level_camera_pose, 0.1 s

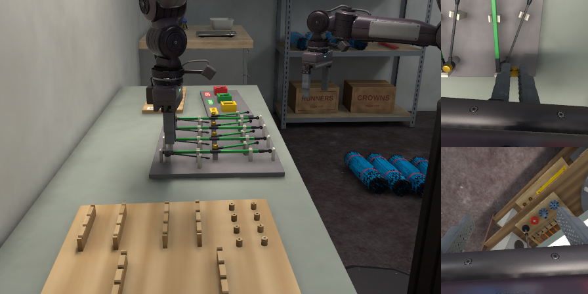R 295 331 1404, 0 100 0, -63 0 -78, 110. L -111 329 953, 0 100 -1, -5 -1 -100, 10. Base. Camera 412, 0 35 94, 100 0 0
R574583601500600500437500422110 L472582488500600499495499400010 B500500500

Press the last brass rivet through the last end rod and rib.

L470583492500600500503500400000
